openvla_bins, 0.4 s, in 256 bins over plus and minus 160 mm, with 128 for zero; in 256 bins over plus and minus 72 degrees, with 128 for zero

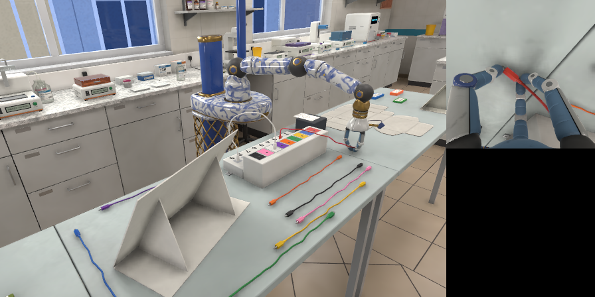R 590 -3 1302, 3 91 42, -76 29 -58, 24, tips 0 -42 147, 8 4 147, -7 4 147. Base. Camera 593, -4 -90 -42

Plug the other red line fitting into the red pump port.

124 126 123 154 140 101 45 128 127 127 128 128 128 128 128 128 128 128 128
